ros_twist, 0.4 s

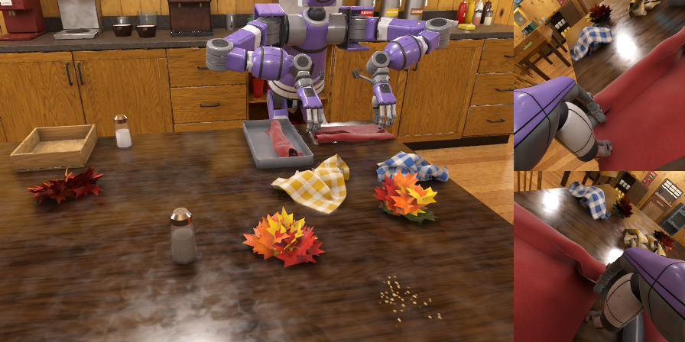R 486 -107 781, 6 1 -100, 100 6 6, 29, tips 15 25 124, 21 69 125, 4 69 125, -12 70 122. L 485 141 780, 6 -1 -100, -100 5 -6, 29, tips 15 -25 124, 21 -69 126, 4 -69 125, -13 -69 122. Base. Camera 1755 -535 1258, -88 16 -44, 18 98 0

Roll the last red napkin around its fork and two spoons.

right_twist: {linear: {x: -0.033, y: 0.005, z: 0.044}, angular: {x: -0.02, y: 0.12, z: 0.00}}
right_gripper: {position: 0.031}
right_thumb: {thumb_x: 0.000, thumb_y: 0.000, thumb_z: 0.000}
right_index: {index_x: 0.000, index_y: 0.000, index_z: 0.000}
right_middle: {middle_x: 0.000, middle_y: 0.000, middle_z: 0.000}
right_ring: {ring_x: 0.000, ring_y: 0.000, ring_z: 0.000}
left_twist: {linear: {x: -0.032, y: -0.003, z: 0.044}, angular: {x: 0.01, y: 0.09, z: 0.00}}
left_gripper: {position: 0.031}
left_thumb: {thumb_x: 0.000, thumb_y: 0.000, thumb_z: 0.000}
left_index: {index_x: 0.000, index_y: 0.000, index_z: 0.000}
left_middle: {middle_x: 0.000, middle_y: 0.000, middle_z: 0.000}
left_ring: {ring_x: 0.000, ring_y: 0.000, ring_z: 0.000}
cmd_vel: {linear: {x: 0.000, y: 0.000}, angular: {z: 0.000}}
